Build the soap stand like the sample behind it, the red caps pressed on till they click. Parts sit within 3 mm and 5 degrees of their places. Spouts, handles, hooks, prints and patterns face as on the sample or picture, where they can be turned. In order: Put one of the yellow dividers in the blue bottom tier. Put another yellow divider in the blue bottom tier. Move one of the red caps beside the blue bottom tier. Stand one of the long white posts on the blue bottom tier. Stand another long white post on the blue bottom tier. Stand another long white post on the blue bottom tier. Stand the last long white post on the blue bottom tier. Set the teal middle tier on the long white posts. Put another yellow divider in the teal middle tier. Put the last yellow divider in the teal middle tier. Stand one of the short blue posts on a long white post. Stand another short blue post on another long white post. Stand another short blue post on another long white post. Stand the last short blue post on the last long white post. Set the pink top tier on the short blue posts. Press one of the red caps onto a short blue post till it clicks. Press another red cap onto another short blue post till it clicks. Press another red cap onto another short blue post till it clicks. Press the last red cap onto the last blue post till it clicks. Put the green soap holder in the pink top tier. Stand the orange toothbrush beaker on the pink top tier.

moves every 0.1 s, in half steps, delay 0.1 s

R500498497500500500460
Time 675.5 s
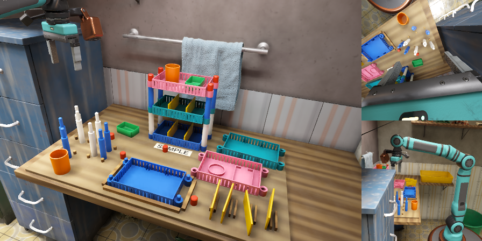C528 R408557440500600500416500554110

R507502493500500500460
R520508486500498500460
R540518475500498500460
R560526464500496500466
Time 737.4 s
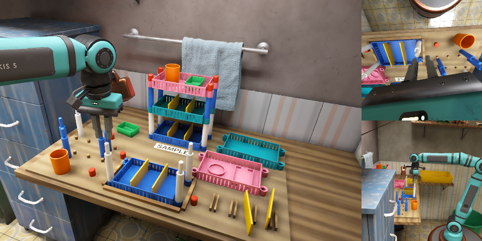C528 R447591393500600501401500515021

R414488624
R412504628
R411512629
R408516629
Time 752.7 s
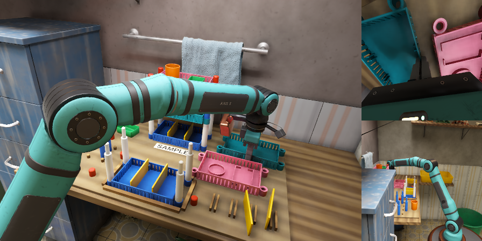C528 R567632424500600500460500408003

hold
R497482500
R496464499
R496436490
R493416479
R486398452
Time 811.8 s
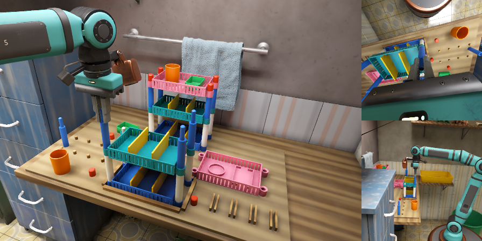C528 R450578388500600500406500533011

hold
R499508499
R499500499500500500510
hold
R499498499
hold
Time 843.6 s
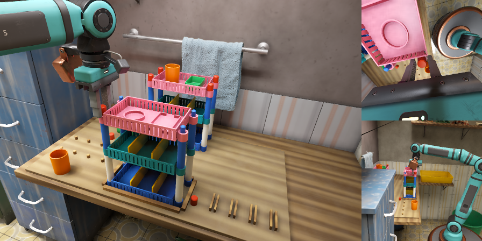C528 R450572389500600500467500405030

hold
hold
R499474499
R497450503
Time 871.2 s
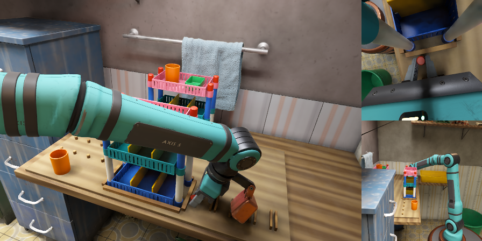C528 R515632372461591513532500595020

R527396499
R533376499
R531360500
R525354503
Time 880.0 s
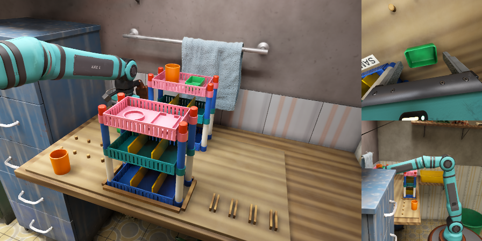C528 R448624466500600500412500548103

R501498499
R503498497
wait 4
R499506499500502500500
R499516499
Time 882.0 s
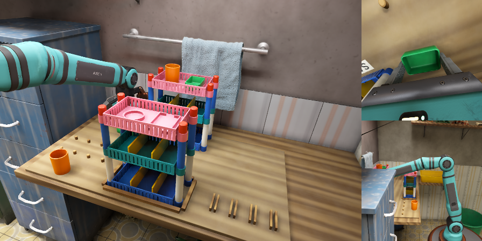C528 R448632466500600500413500549084

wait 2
R500482497
R500464497
R500438497
R499416493
R495394483
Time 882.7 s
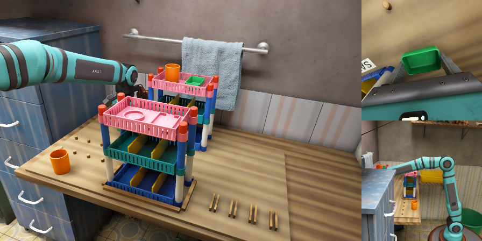C528 R448628466500600500413500549084

R490374473
R485366456
R481364440500504500500
R478374423500518500500
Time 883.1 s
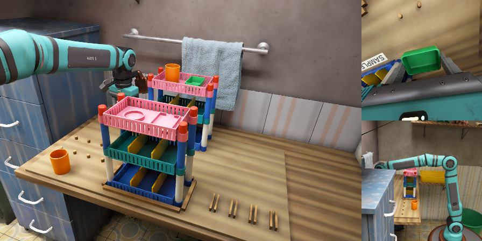C528 R447611463500600500413500549084

R480380411500532500500
R483388402500544500500
R492390401500548500500
R514390411500550500500
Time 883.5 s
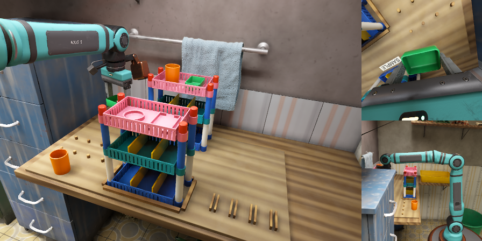C528 R444592451500600501420500560084

R538388424499552501500
R566390436499552501500
R585398441499552501500
R597410436499550499500
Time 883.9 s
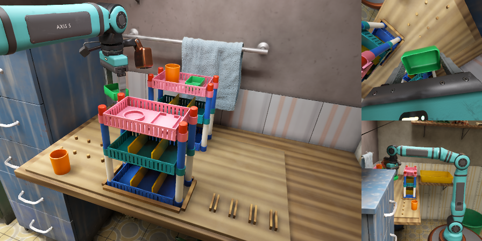C528 R448576439500600501439499579084

R598420426499550499500
R596430412499550499500
R590436400499552499500
R586446391499552499500
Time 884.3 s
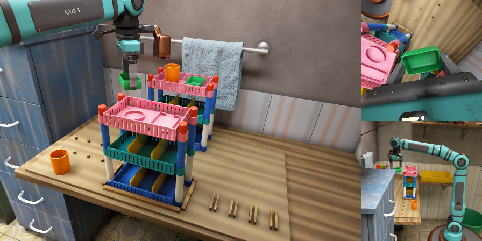C528 R463563429500600500463500593084

R583452385499552499500
R580464379499550499500
R578474376499550499500
R575494373499550499500
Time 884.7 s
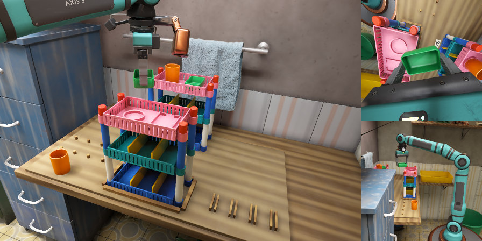C528 R476555412500600500489500599084

R570514378499550499500
R560542393500548500500
R546562416499542499500
R529572444499534499500
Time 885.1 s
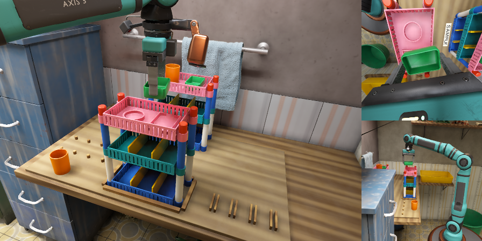C528 R487556394500600500516500599084

R516570468499524499500
R504552484
R500534494
R497518497
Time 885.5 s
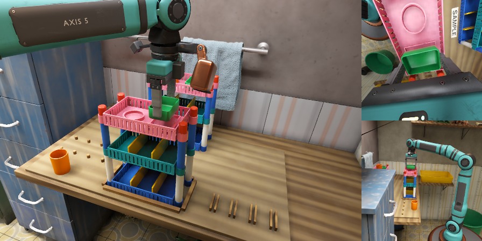C528 R491567387500600500531500595084

hold
hold
R499498499
hold
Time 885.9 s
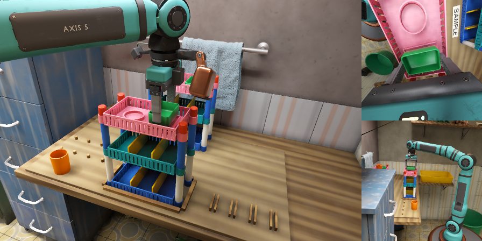C528 R491569386500600500532500595084

hold
R497500500
R497504500
R497508500
R497510500
R499510501
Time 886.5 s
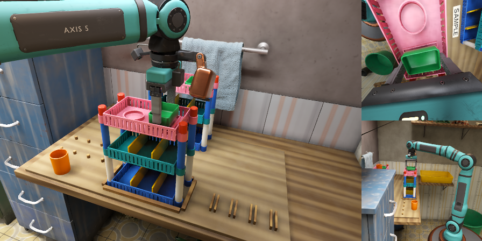C528 R491570386500600500532500595084

R497510500
R499512499
R499512499
R499510499
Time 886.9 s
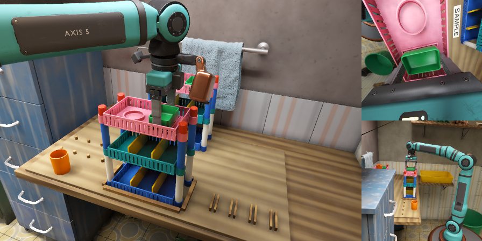C528 R491572387500600500532500595084

hold
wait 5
R496498499
hold
hold
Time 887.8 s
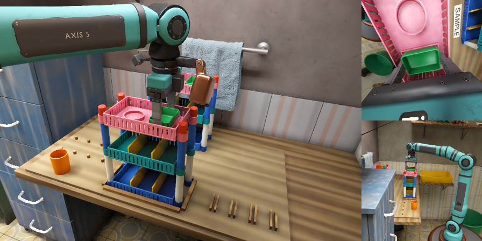C528 R491573387500600500532500595084

R497498500500500500510
R497498500500500500508
hold
hold
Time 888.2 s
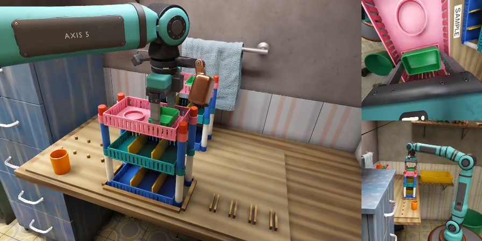C528 R491574387500600500532500595092

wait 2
R499478499
R493458499
R470444501
R438444502
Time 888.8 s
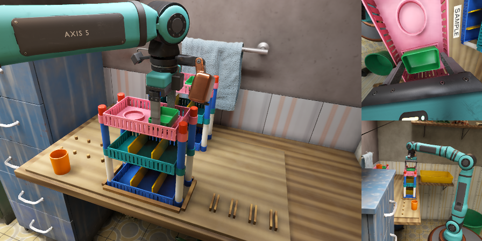C528 R491572387500600500532500595092

R401454505
R374466506501500499484
R357476506
R350484507
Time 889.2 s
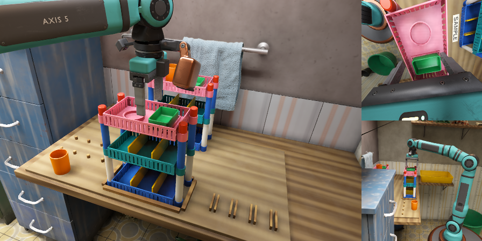C528 R479564387501600500532500595089

R349496511
R350510518
R354526525
R357540531
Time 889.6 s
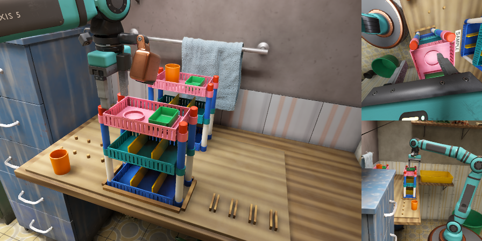C528 R457563389501600500532499595076

R362552534
R365560534
R371570534500500503500
R375578533
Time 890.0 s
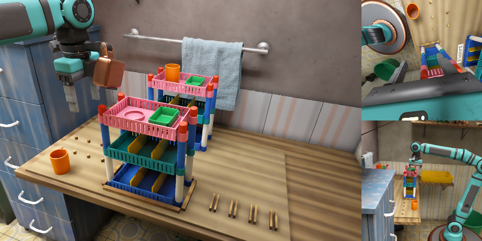C528 R436570394501600500532500595076

R384592533
R394602532
R408616526
R422624520
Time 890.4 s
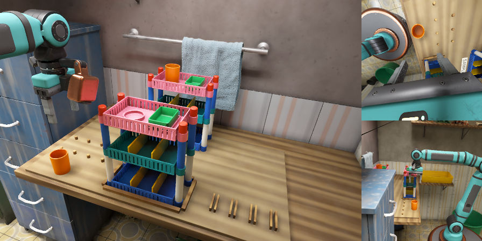C528 R418583399501600500532500595076

R443626514
R459618510
R476602504
R486584503
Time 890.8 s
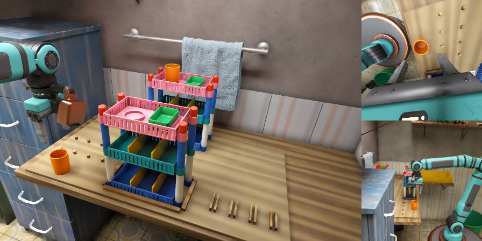C528 R407602402501600500532500595076

R494558500
R497538500
hold
hold
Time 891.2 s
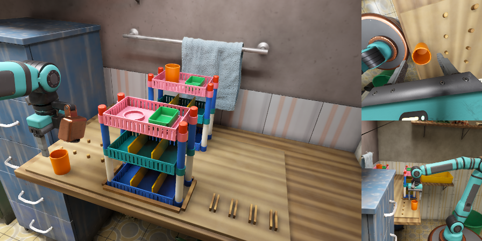C528 R406613403500600500532500595076

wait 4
R500498497
hold
hold
R501512496
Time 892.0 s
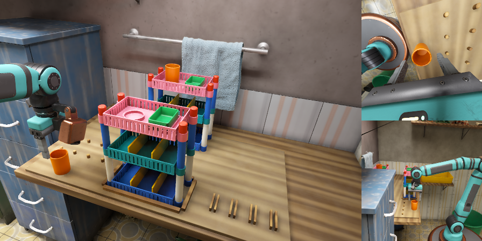C528 R406614403500600500532500595076

R501524496
R501540496
R501546499
R500544497
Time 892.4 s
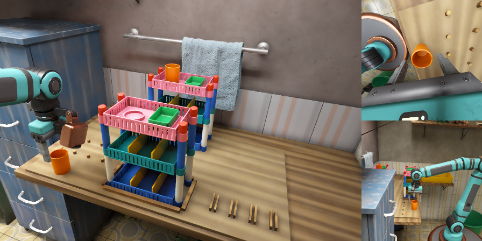C528 R406618403500600500532500595076

R500536497
R500522497
hold
hold
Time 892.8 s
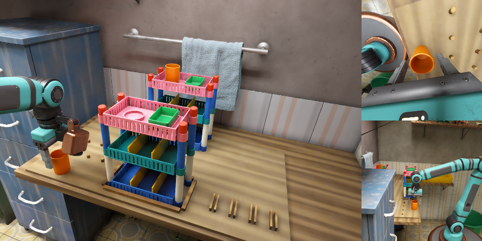C528 R406624402500600500532500595076

R499500499500500500468
R499498499
hold
hold
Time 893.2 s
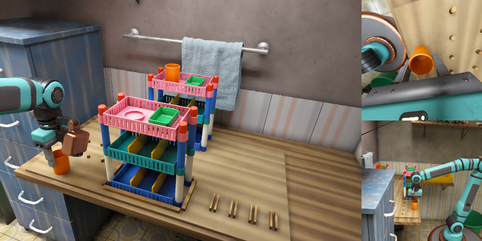C528 R406624402500600500532500595054

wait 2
R499482499
R499464499
R501438499
R504418499
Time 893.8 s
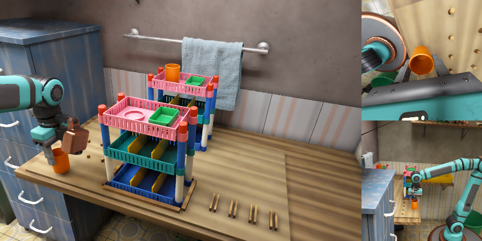C528 R406622402500600500532500595054

R510392499
R516374499
R528362500
R541360502
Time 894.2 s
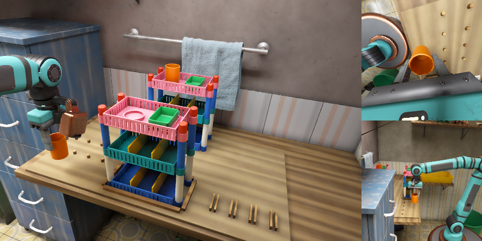C528 R408606403500600500532500595054

R558364502
R572372502
R585380504
R593386504
